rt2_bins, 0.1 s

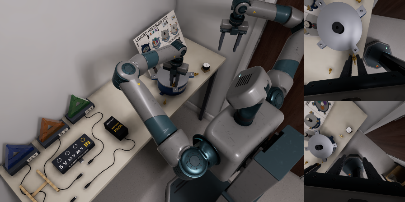R 426 -406 327, 0 0 -100, -76 -65 0, 68. L 522 -113 155, -1 1 -100, -89 -46 0, 17. Base. Camera -99 546 1189, 47 -37 -80, -63 -78 -1

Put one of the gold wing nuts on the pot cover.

0 128 128 128 128 128 128 119 128 126 122 128 128 128 255 128 128 128
